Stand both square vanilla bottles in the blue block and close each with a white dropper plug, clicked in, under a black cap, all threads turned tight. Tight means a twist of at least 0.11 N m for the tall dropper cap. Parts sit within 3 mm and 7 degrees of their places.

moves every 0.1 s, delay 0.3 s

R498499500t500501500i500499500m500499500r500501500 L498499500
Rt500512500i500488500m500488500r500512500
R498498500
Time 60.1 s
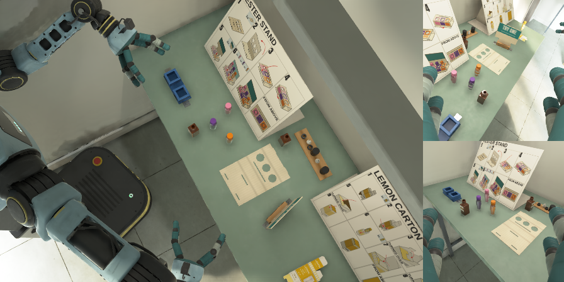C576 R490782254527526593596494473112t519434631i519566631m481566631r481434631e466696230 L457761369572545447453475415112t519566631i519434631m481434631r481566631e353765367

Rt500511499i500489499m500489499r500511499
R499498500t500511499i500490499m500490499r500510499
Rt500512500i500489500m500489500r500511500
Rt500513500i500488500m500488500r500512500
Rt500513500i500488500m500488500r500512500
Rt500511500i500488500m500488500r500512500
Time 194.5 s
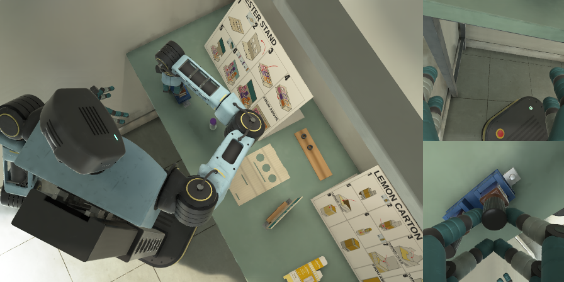C576 R468822381498600503463502407019t518484631i519518631m481506627r481494627e521770323 L413847370572564525548479415112t519566631i519434631m481434631r481566631e363789283

R511500503500575500500
R511500501501573500500t500511496i500481492m500495497r500506497
R510500499501565500500
R508500497501554500500
R505499498500535500500t500512496i500480492m500494497r500506497
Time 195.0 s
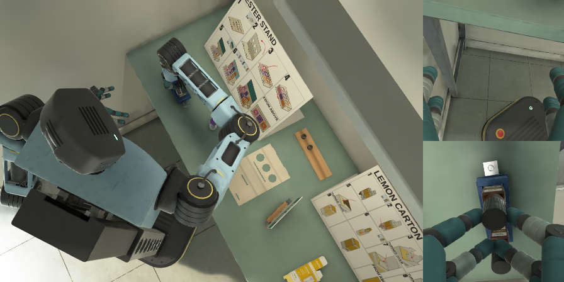C576 R472822383501600503401501485019t518484630i519518631m481506627r481494627e517775321 L413847370572564525548479415112t519566631i519434631m481434631r481566631e363789283

R503499498i500479492m500493497r500507497
R501499499500507500500t500513495i500478491r500507496
Ri500479491
hold
hold
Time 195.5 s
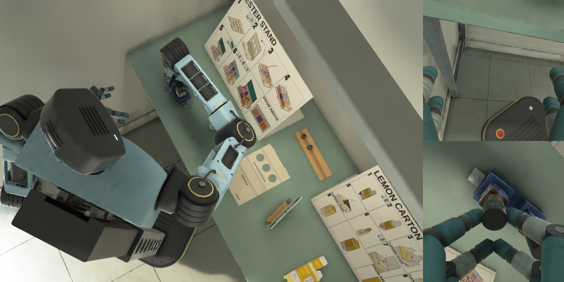C576 R474822383503600503410501543018t518483631i519518631m481506627r481494627e516778319 L413847370572564525548479415112t519566631i519434631m481434631r481566631e362789283

Rt500506498i500489497m500497499r500503499
Rt500499500i500499500m500501500r500500501
Rt500498500i500502500m500502500r500498500
Rt500496500i500504500m500504500r500496500
Rt500495500i500505499m500509501r500490501
Rt500495500m500511502r500488502
Rt500498500i500501500m500511503r500489503
Rr500492502
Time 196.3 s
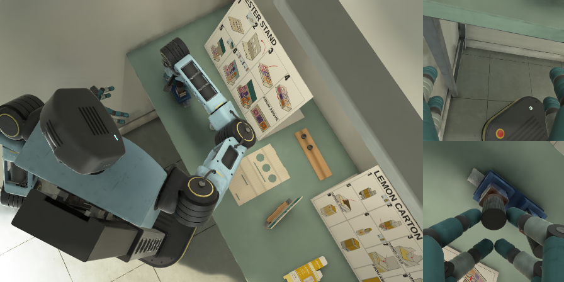C576 R474822383503600503410501544027t518479631i519522631m481511627r481490628e516778319 L413847370572564525548479415112t519566631i519434631m481434631r481566631e362789283

R499500499500492500500m500505502r500495502
R497500500500479500500t501500500
R495500500500461500500
R492499500500445500500
R491499499500434500500m500501500r500499500
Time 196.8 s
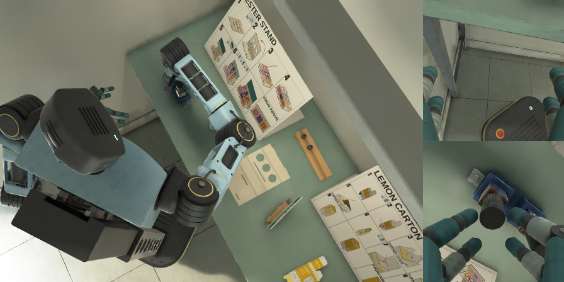C576 R474822383503600503407501536030t518477631i519523631m481522631r481478631e516778320 L413847370572564525548479415112t519566631i519434631m481434631r481566631e363789283

R490499497500428500500
R490499495500426500500
R491499493500425500500
R492499491500425500500
R494500489500425500500
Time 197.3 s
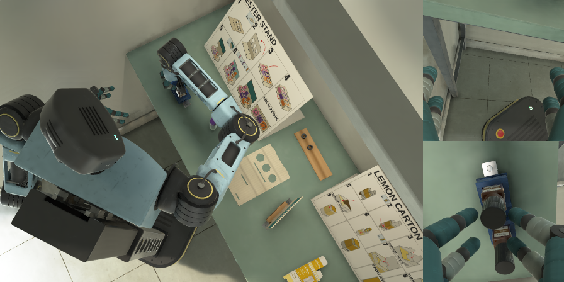C576 R470822383500600504412502452030t519477631i519523631m481523631r481477631e519772322 L413847370572564525548479415112t519566631i519434631m481434631r481566631e363789283

R497500488500425500500
R499500487500424500500e508492500
R501500488499429500500e508491500
R502499490499438500500e507492500
R502499492499455500500
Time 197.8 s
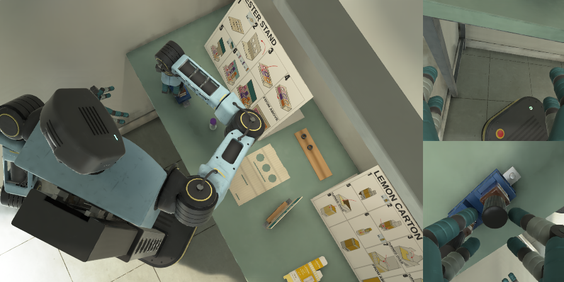C576 R468822380497600502488502401030t519477631i519523631m481523631r481476631e522768323 L413847370572564525548479415112t519566631i519434631m481434631r481566631e363789283

R502499495500473500500
hold
hold
hold
hold
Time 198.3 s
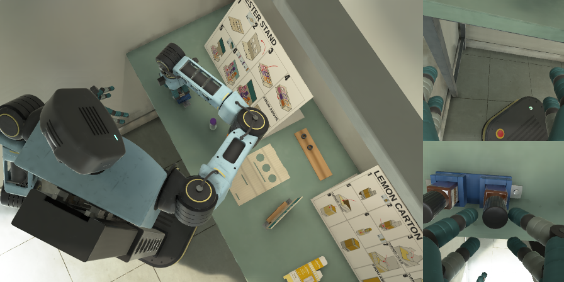C576 R468822377497600499555501416030t519477631i519523631m481523631r481476631e524765323 L413847370572564525548479415112t519566631i519434631m481434631r481566631e362789283

Rt500505500i500494500m500494500r500506500
Rt500511500i500488500m500488500r500512500
Rt500511500m500488500r500512500
Rt500504498i500491496m500493497r500508497
Rt500514492i500472485m500479488r500521488
Rt500525485i500459471m500468476r500533476
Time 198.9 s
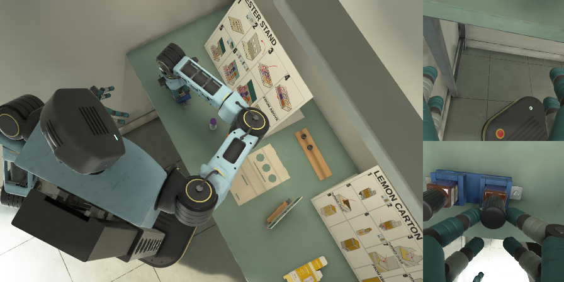C576 R468822376497600499556501417020t519483632i519519633m481514631r481485631e525765323 L413847370572564525548479415112t519566631i519434631m481434631r481566631e363789283

R500500500500502500500t500529483i500458469m500469476r500531476
R499499501500512500500t500530484i500457470m500471478r500529478
R498499503500524500500i500457469
R498499505500538500500
R498499507500549500500
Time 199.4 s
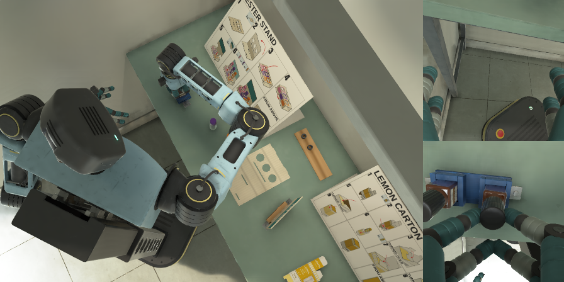C576 R469822377497600499555501417017t519483630i519516631m481505626r481495626e524765323 L413847370572564525548479415112t519566631i519434631m481434631r481566631e363789283

R498499508501556500500
R499500508501558500500
R501500507501553500500
R502500506500544500500
R502499503500529500500
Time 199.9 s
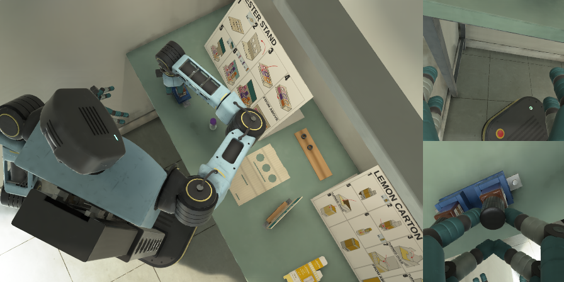C576 R468822380497600501492501400017t519483630i519516631m481505626r481495626e522768323 L413847370572564525548479415112t519566631i519434631m481434631r481566631e363789283

R501499501
hold
hold
hold
hold
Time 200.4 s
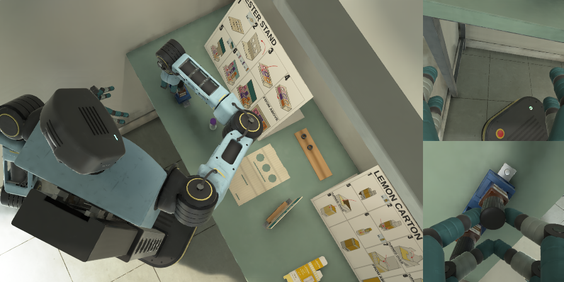C576 R468822381497600502453500412017t519483630i519516631m481505626r481495626e521770323 L413847370572564525548479415112t519566631i519434631m481434631r481566631e363789283

R501499500501509500500
R501499501501517500500
R502499502500523500500
R502500501500525500500
R503500501500526500500
R503500501500526500500
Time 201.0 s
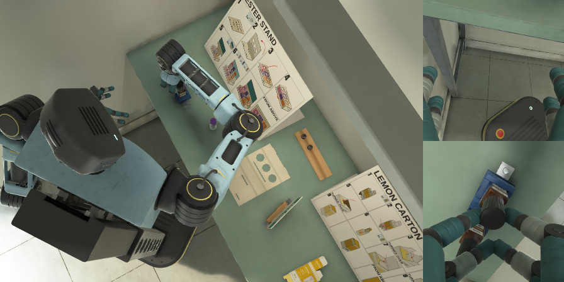C576 R469822382498600503444501417017t519483630i519516631m481505626r481495626e521770323 L413847370572564525548479415112t519566631i519434631m481434631r481566631e363789283

R503499502500524500500
R503499501500521500500
R502499501500519500500
R502499500500517500500
R502499500500517500500
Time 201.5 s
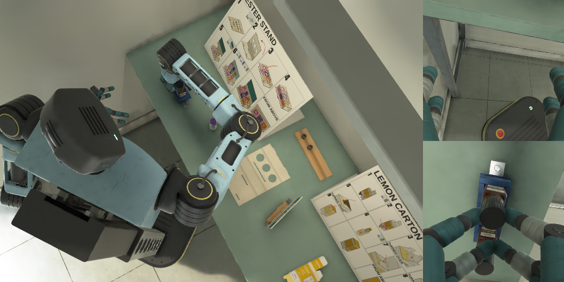C576 R470822383498600503419501442017t519483630i519516631m481505626r481495626e520772322 L413847370572564525548479415112t519566631i519434631m481434631r481566631e363789283

R503499500501517500500e497506497
R503500500501517500500
R503500500500517500500
R502500499500517500500
R503499500500517500500
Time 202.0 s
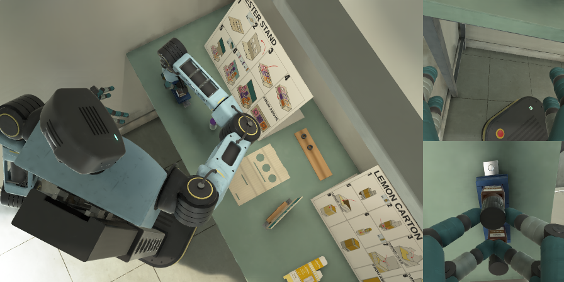C576 R471822383499600504406501466017t519483630i519516631m481505626r481495626e519774321 L413847370572564525548479415112t519566631i519434631m481434631r481566631e363789283

R503499499500517500500
R503499499500516500500
R502499499500512500500
hold
hold
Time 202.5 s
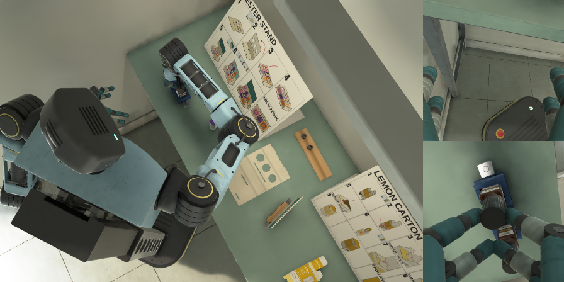C576 R472822383500600504401500487017t519483630i519516631m481505626r481495626e518775321 L413847370572564525548479415112t519566631i519434631m481434631r481566631e363789283

hold
hold
R501499499500505500500
R501499499500510500500
R502499499500515500500
R502499498500517500500
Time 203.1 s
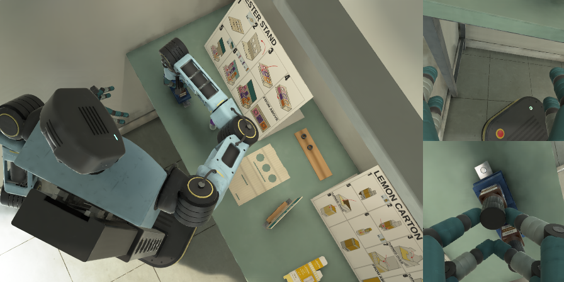C576 R472822384500600504400500495017t519483630i519516631m481505626r481495626e518775320 L413847370572564525548479415112t519566631i519434631m481434631r481566631e363789283

R503499498500517500500
R503499498500516500500
R502500499501512500500
hold
hold
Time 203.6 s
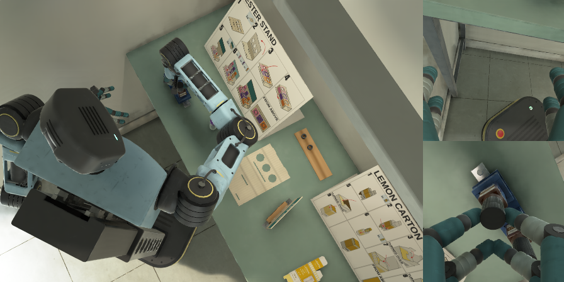C576 R473822383501600503401500515017t519483630i519516631m481505626r481495626e517777320 L413847370572564525548479415112t519566631i519434631m481434631r481566631e363789283

hold
hold
R501499498500505500500
R502499498500510500500
R502499498500515500500
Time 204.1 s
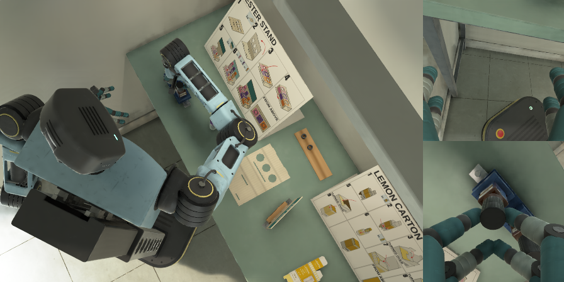C576 R474822383501600504403500523017t519483630i519516631m481505626r481495626e517777319 L413847370572564525548479415112t519566631i519434631m481434631r481566631e363789283

R502499498500517500500
R502499498500517500500
R503499498500516500500
R502499498500512500500
hold
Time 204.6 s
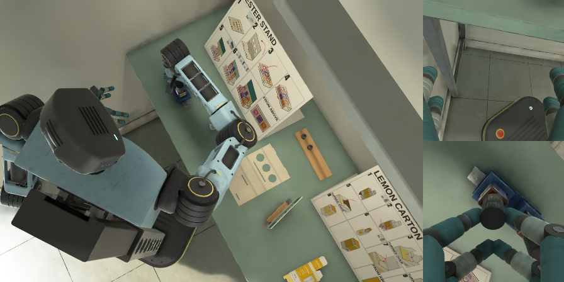C576 R474822383502600504409500541017t519483630i519516631m481505626r481495626e517778319 L413847370572564525548479415112t519566631i519434631m481434631r481566631e363789283

hold
hold
hold
Rt499523490i501465479m500477485r500523485
Rt500508497i500487495m500492496r500508496
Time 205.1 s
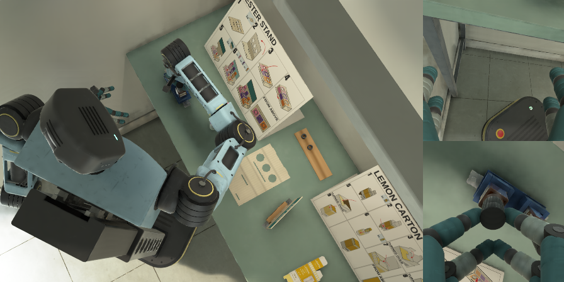C576 R475822383502600503413500550017t519483630i519516631m481505626r481495626e516779318 L413847370572564525548479415112t519566631i519434631m481434631r481566631e363789283

Rt500499500i500501500m500501500r500499500
Rt500497500i500503500m500503500r500497500
Rt500496500i500504500m500504500r500496500
hold
Rm500504501r500496501
Ri500502500m500509503r500491503
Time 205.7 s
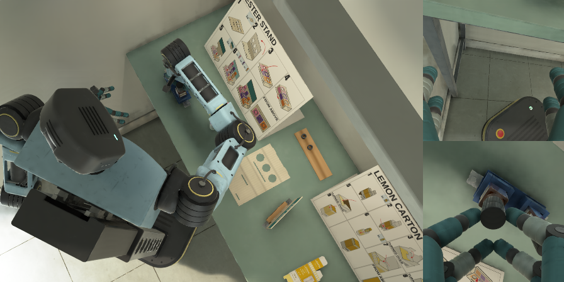C576 R475822383502600503413500550023t519480630i519519631m481508626r481492627e516779319 L413847370572564525548479415112t519566631i519434631m481434631r481566631e363789283

R500500499500498500500t500499501m500510504r500490504
R499500499500489500500m500510503r500490503
R497500500500477500500i500501500m500507502
R495499500500463500500r500496501
R493500500500452500500r500497501
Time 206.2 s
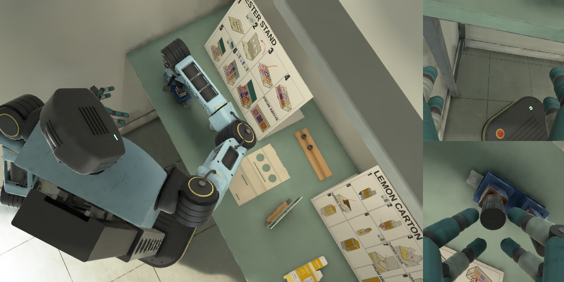C576 R475822383502600503413500549029t519477630i519523631m481517629r481483630e516779319 L413847370572564525548479415112t519566631i519434631m481434631r481566631e363789283

R493499500500446500500
R492500499500444500500m500501500r500499500
R493499498500450500500
R494499497500458500500
R496499497500472500500
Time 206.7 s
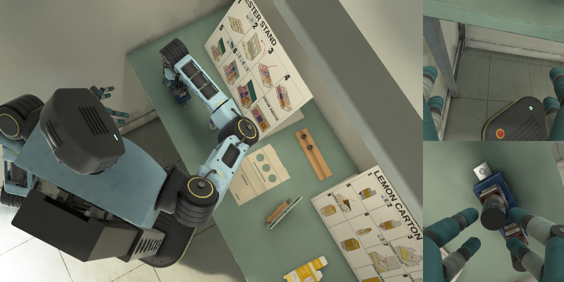C576 R472822383500600504401501486030t519477631i519523631m481522631r481477631e518775321 L413847370572564525548479415112t519566631i519434631m481434631r481566631e363789283

hold
hold
hold
hold
hold
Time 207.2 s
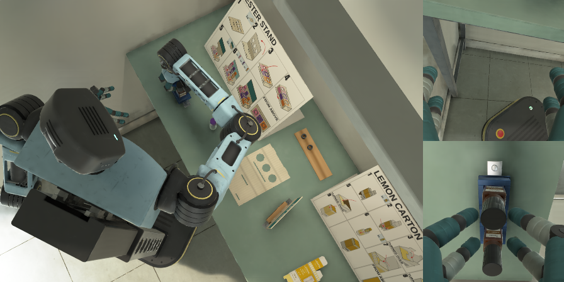C576 R470822383499600504414501450030t519477631i519523631m481523631r481477631e519772322 L413847370572564525548479415112t519566631i519434631m481434631r481566631e363789283

Rt500512500i500488500m500489500r500512500
hold
Rt500508500i500492500m500492500r500508500
Rt500509495i500482492m500486494r500514493
Rt500520488i500465479m500473483r500527482
Rt500527483i500457469m500466474r500533474
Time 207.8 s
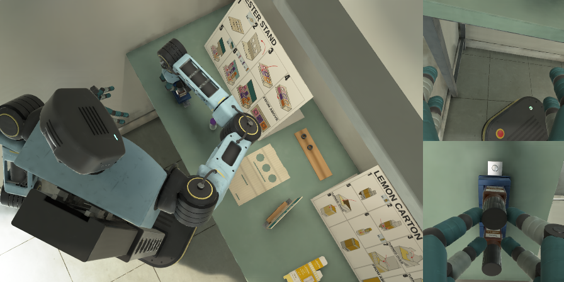C576 R470822383499600504414501450020t519483632i519519633m481514631r481487631e519772322 L413847370572564525548479415112t519566631i519434631m481434631r481566631e363789283

Rt500529483m500472478r500527478
Rt500531482i500456468m500470477r500529477
Rt500531483r500529478
hold
R501499499500500500500
hold
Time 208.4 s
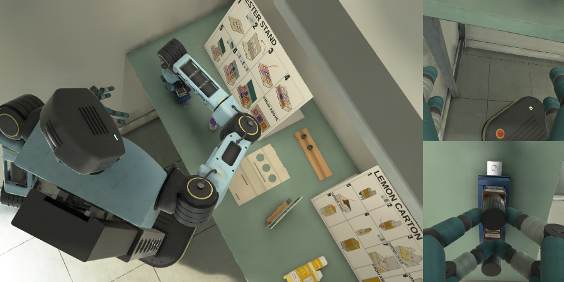C576 R470822383499600504414501450017t519484630i519517631m481505626r481496626e519772322 L413847370572564525548479415112t519566631i519434631m481434631r481566631e363789283

R501499499500501500500
R501499500500505500500
R502499500500511500500
R502499500500515500500
R503499500500516500500
R503500500500517500500
R503500500500516499500
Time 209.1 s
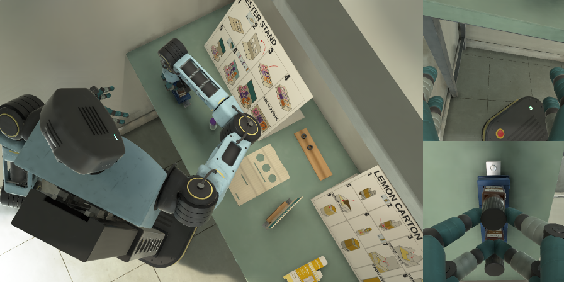C576 R471822383498600503409500458017t519484630i519517631m481505626r481496626e519773321 L413847370572564525548479415112t519566631i519434631m481434631r481566631e363789283

R502500499500512499500
R501499499
hold
hold
hold
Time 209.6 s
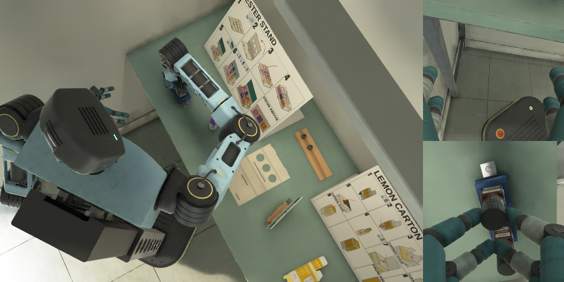C576 R472822383500600503403500476017t519484630i519517631m481505626r481496626e519774321 L413847370572564525548479415112t519566631i519434631m481434631r481566631e363789283

Rt500524489i500464478m500476484r500523484
Rt500508497i500486495m500491496r500508496
Rt500499500i500501500m500501500r500499500
Rt500497500i500503500m500503500r500497500
Rt500495500i500505500m500505500r500496500
Rt500494500i500505499m500511502r500489502
Rt500496500m500512503r500487503
Rt500499501i500501500m500510503r500489504
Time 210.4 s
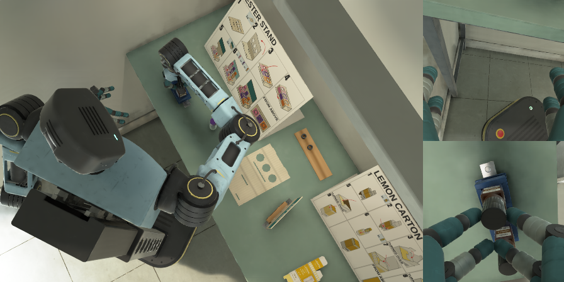C576 R472822383500600503403501476025t519480630i519521631m481509627r481492627e519774321 L413847370572564525548479415112t519566631i519434631m481434631r481566631e363789283

R500500499500498500500m500507502r500492503
R498500498500486500500
R496500498500471500500m500503501
R495499497500460500500
R495499496500458500500r500499500
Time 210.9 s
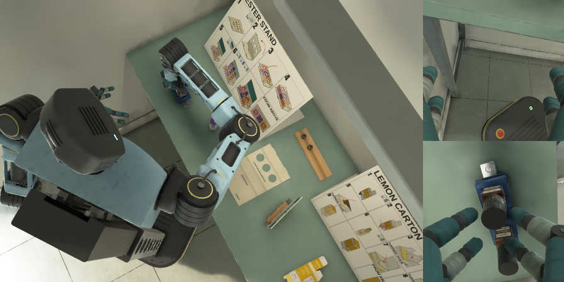C576 R472822383500600503403501475031t519477631i519524631m481521630r481479631e519774321 L413847370572564525548479415112t519566631i519434631m481434631r481566631e363789283

R496499497500469500500
R498500497500482500500
hold
R500499499
hold
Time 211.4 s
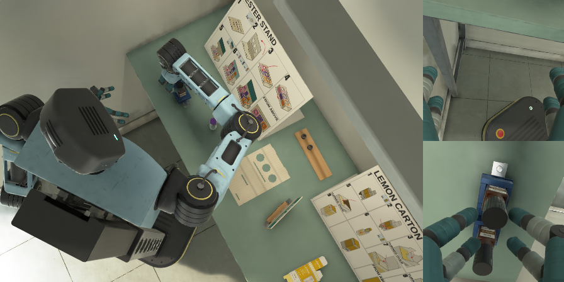C576 R470822383499600503425501434030t519477631i519523631m481523631r481477631e520771322 L413847370572564525548479415112t519566631i519434631m481434631r481566631e363789283

hold
Rt500513500i500488500m500488500r500512500
hold
Rt500504499i500496499m500496499r500504499
R500500499t500510494i500480490m500485492r500515492
Rt499521488i500464479m500471482r500528482
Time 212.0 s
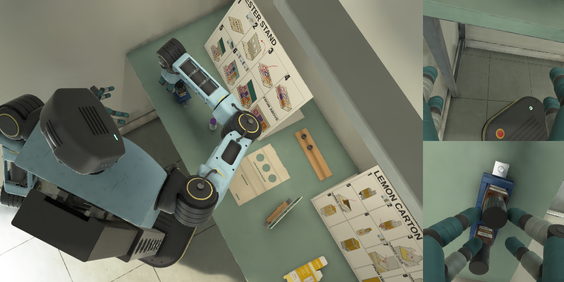C576 R470822383498600503428501431020t519483632i519520632m481516631r481484631e520771323 L413847370572564525548479415112t519566631i519434631m481434631r481566631e363789283

Rt499529482i500456469m500464473r500536473
Rt500529483m500472478r500528479
Rt500530483i500456469m500471478r500529478
hold
hold
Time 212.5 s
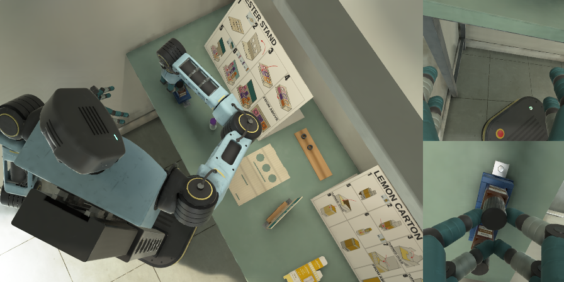C576 R469822383498600503428501431017t518484630i519518631m481505626r481495626e520771323 L413847370572564525548479415112t519566631i519434631m481434631r481566631e363789283

Rt500516494i500474488m500484491r500516491
Rt501500500i500500499m500500499r500499500
Rt500498500i500502500m500502500r500498500
Rt500496500i500504500m500504500r500496500
Rt500495500i500504500m500509502r500492502
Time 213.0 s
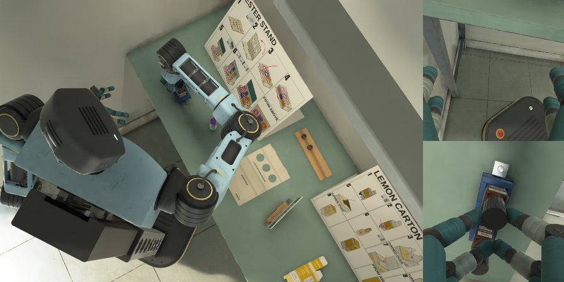C576 R470822382498600503428500431018t518484630i519518631m481505626r481495626e520771323 L413847370572564525548479415112t519566631i519434631m481434631r481566631e363789283

Rt500494500i500504500m500512503r500489503
Rt500497501i500501500m500511504r500489504
Rm500509503r500491503
R499499498500492500500r500494502
R498499496500479500500
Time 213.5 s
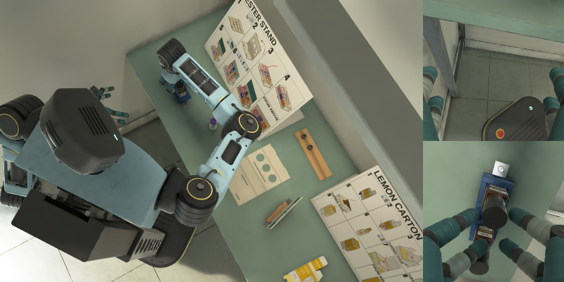C576 R470822383498600503428501431031t518477631i519524631m481517629r481483629e520771323 L413847370572564525548479415112t519566631i519434631m481434631r481566631e363789283

R497500494501466500500m500502500
R497500492500458500500
R497500493500462500500m500501500r500499500
R499499495500475500500
hold
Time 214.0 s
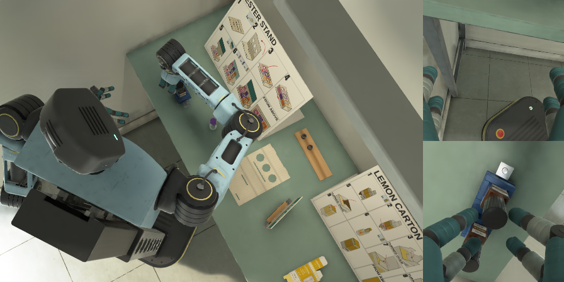C576 R469822382498600503446501416030t518477631i519523631m481522631r481478631e520770323 L413847370572564525548479415112t519566631i519434631m481434631r481566631e363789283

hold
R500500499
hold
Rt500507500i500494500m500495500r500506500
Rt500513500i500488500m500489500r500512500
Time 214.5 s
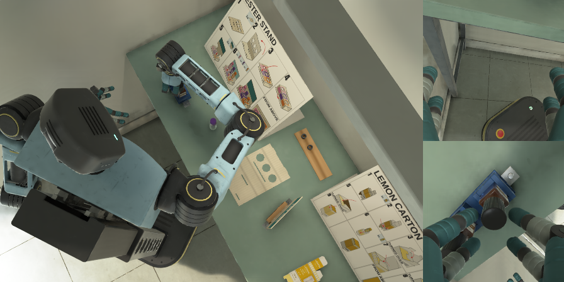C576 R468822380497600502472501404030t518477631i519523631m481523631r481477631e522768323 L413847370572564525548479415112t519566631i519434631m481434631r481566631e363789283

Ri500488500m500489500
Rt500507497i500487495m500489496r500511496
Rt500518489i500469483m500476486r500524485
Rt500527482i500458470m500467475r500533475
Rt500528483m500472479r500527479
Rt500528484i500459471r500527480
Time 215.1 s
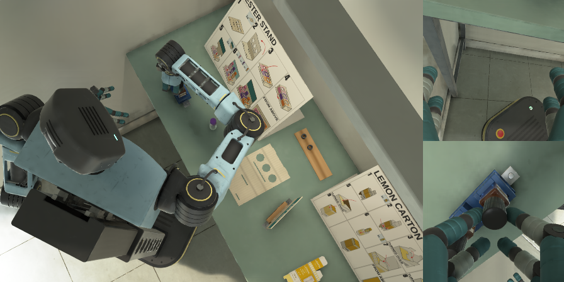C576 R468822380497600502472501404019t518483632i519518632m481510629r481490629e521768323 L413847370572564525548479415112t519566631i519434631m481434631r481566631e363789283

Ri500458470m500473480
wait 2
Rt500515493i500476488m500485491r500515491
Rt501500500i500501500m500501500r500501500
Rt500498500i500502500m500502500r500498500
Rt500496500i500504500m500503500r500496500
Rt500496500i500503500m500503500r500496500
Rt500497500
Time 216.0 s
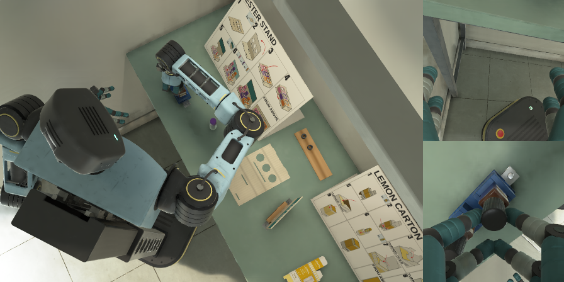C576 R468822380497600502472501404020t519483630i519519631m481507627r481494627e521768323 L413847370572564525548479415112t519566631i519434631m481434631r481566631e363789283

Rt500499500m500507502r500492502
Rt500499500m500510503r500490503
R500499498500492500500t500499501i500501500m500510504r500489504e500502499
R500499496500478500500m500508503r500492503
R500499493500465500500t500499501r500495502
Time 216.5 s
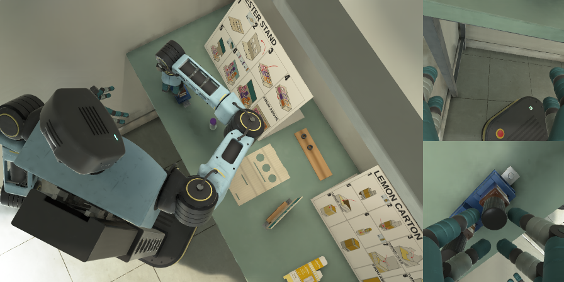C576 R468822380497600502472501404028t518478630i519523631m481513627r481488627e521768323 L413847370572564525548479415112t519566631i519434631m481434631r481566631e363789283

R500500492500457500500m500503501r500497501
R500500493500462500500
R500500496500476500500
Rm500501500r500499500
R500499498
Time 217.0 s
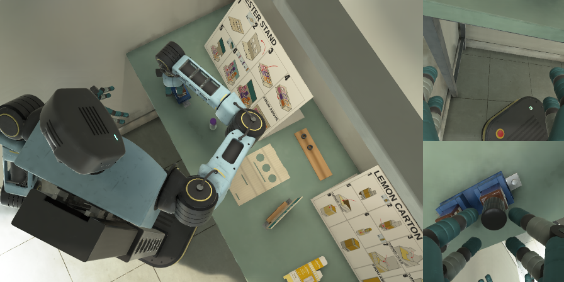C576 R468822379497600501509501400030t518477631i519523631m481522631r481478631e522768323 L413847370572564525548479415112t519566631i519434631m481434631r481566631e363789283

hold
hold
Rt500506500i500493500m500494500r500506500
R500500499t500513500i500487500m500488500r500512500
Rt500505500i500495500m500495500r500505500
Rt500509496i500485494m500486495r500514495
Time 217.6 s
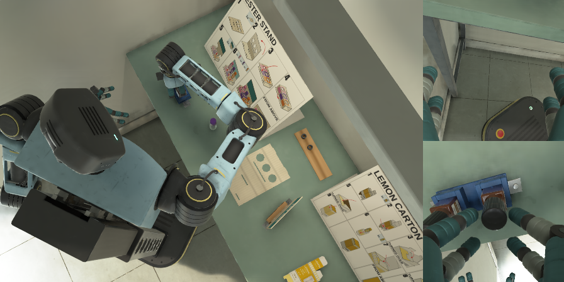C576 R468822378497600500523501403030t518477631i519523631m481523631r481477631e523767323 L413847370572564525548479415112t519566631i519434631m481434631r481566631e363789283

Rt500519489i500468481m500473484r500527484
Rt500529482i500456468m500462471r500538471
Rm500471477r500529477
Rt500530483i500457469m500471478r500529478
hold
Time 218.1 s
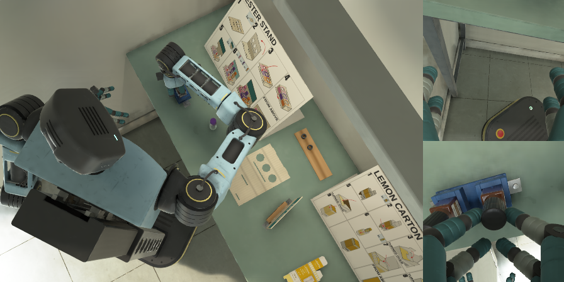C576 R468822378497600500523501403018t518483630i519517631m481505626r481495626e523767323 L413847370572564525548479415112t519566631i519434631m481434631r481566631e363789283

hold
Rt500516493i500475488m500484490r500516490
Rt501500500i500499500m500500499r500500499
Rt500498500i500502500m500502500r500498500
Rt500496500i500504500m500504500r500496500
Rt500496499i500504499m500504500r500496500
Rt500497500
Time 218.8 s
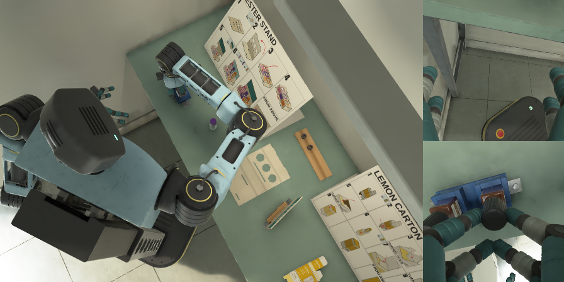C576 R468822378497600500523501403021t519482630i519519631m481507626r481493626e523767323 L413847370572564525548479415112t519566631i519434631m481434631r481566631e363789283

Rt500499501i500501500m500507502r500493502
Rt500499501m500510503r500491503
R500499498500492500500m500510504r500490504
R501499496500478500500t500499500m500508503r500492503
R502499494500465500500i500501500m500505502
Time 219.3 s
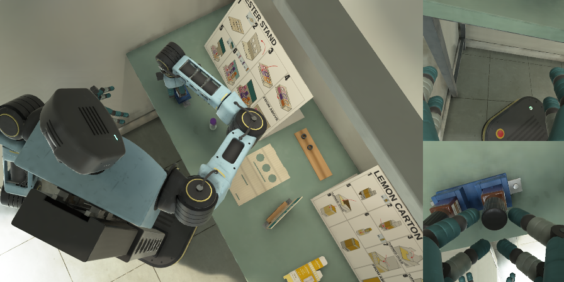C576 R468822378497600500523501403028t519478631i519523631m481514628r481486628e523767323 L413847370572564525548479415112t519566631i519434631m481434631r481566631e363789283

R503500493500457500500m500503501r500497501
R503500493500462500500
R502500495500475500500
Rm500501500r500499500
hold
